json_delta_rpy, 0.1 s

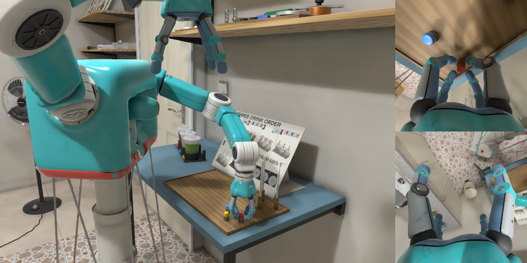R 302 -348 527, 0 0 -100, 54 84 0, 126, tips 0 -73 123, 72 0 123, 0 72 123, -72 0 123. L 430 21 37, -2 1 -100, 76 65 -1, 29, tips 0 21 123, 21 0 123, 0 -21 123, -21 0 123. Base. Camera 374 -874 549, -10 96 -25, 99 10 0

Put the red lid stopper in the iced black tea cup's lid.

{"left": {"grip": 0.18, "thumb": {"thumb_x": 0.0, "thumb_y": -5.1, "thumb_z": 0.0}, "index": {"index_x": -5.0, "index_y": 0.0, "index_z": -0.7}, "middle": {"middle_x": 0.0, "middle_y": 3.8, "middle_z": -0.7}, "ring": {"ring_x": 3.8, "ring_y": 0.0, "ring_z": -0.4}}}
